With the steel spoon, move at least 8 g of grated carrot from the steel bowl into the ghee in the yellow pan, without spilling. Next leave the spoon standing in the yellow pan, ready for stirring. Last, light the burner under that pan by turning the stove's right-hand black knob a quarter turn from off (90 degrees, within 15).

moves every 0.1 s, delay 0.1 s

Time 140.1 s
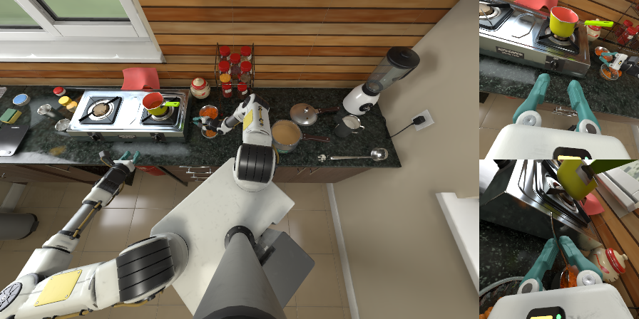C569 R430706391410523538501416554001e513628351 L375671324501545589600500499029e380613207

R502508502504496490500
R503508502503496491500
R503506503503497493500
R503504503502498495500
R503503503502499497500
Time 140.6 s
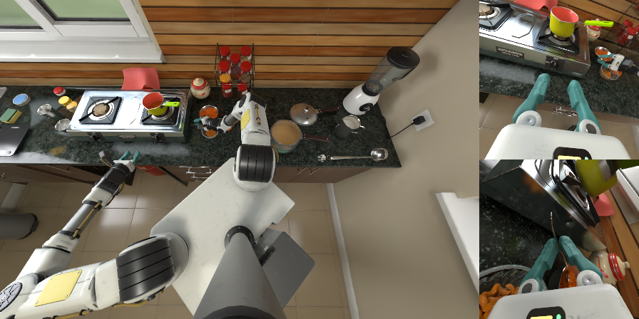C569 R431711393412533534486413548001e511626352 L375671324501545589600500499029e380613207

R503503503503500498500
R503503503503500499500
R503503503503500499500
R503503503503500498500
R502503503
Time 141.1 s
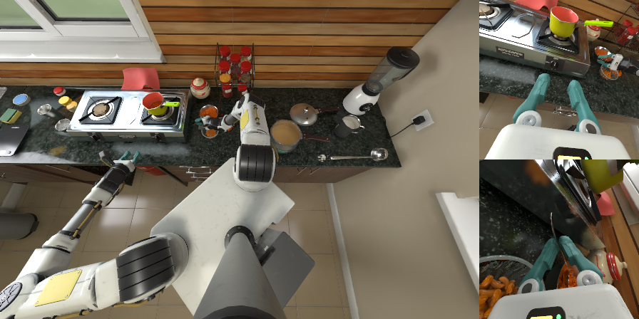C569 R432712395413535535482412543001e510628352 L375671324501545589600500499029e380613207

R502502504502500499500
R503502504502500499500
R503502503502500498500
R503502503502501498500
R503501503503501498500
